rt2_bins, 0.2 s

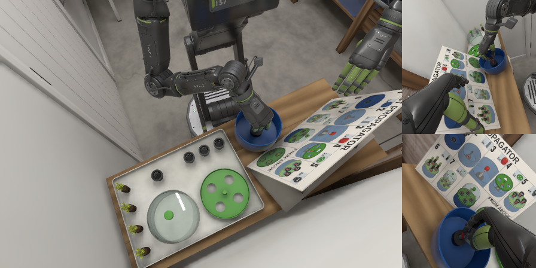R 373 -2 74, 2 1 -100, 84 54 2, 0, tips 15 43 122, 23 52 124, 6 50 121, -10 40 61, -21 40 55. L 360 249 219, 1 1 -100, -60 80 0, 96, tips 15 12 123, 21 -106 124, 4 -106 125, -13 -107 122, -28 -104 102. Base. Camera 654 -213 811, -38 2 -93, 27 96 -9

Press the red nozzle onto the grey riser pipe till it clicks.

0 128 129 130 128 128 128 255 128 127 129 128 128 128 128 128 128 128 128 128 128 128 127 128 128 128 128 128 128 0 128 128 128 128 128 128 128 128 128 128 128 128 128 128 128 128 128 128
